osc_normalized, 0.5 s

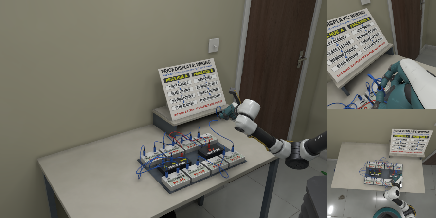R 469 -496 246, 70 -29 -66, -35 -94 4, 2, tips 18 34 106, 19 57 108, 7 45 63, -10 43 56, -22 41 51. Base. Camera 534 873 899, 14 -90 -42, -99 -16 2

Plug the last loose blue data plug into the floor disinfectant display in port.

[-0.005, 0.001, 0.003, 0.000, 0.000, 0.000, 1.00, 0.000, 0.000, 0.000, 0.000, 0.000, 0.000, 0.000, 0.000, 0.000, 0.000, 0.000, 0.000, 0.000, 0.000, 0.000, 0.121, 0.377, 0.097]
